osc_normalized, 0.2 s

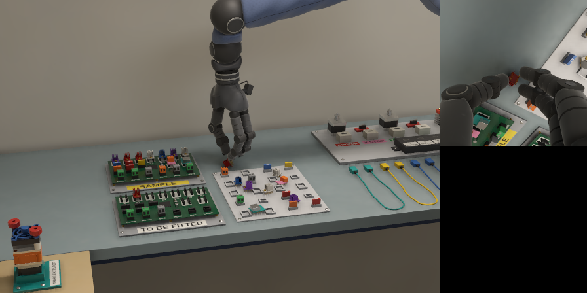R 882 -244 42, -5 0 -100, -96 29 5, 14, tips 0 -19 176, 15 18 178, -15 18 178. Base. Camera 6 1234 774, 48 -78 -39, -85 -52 -1

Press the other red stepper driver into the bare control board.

[0.015, 0.010, 0.043, 0.005, -0.011, -0.250, 0.85, 0.000, 0.000, 0.000, 0.000, 0.000, 0.000, 0.000, -0.009, -0.003, 0.000, 0.000, 0.000]
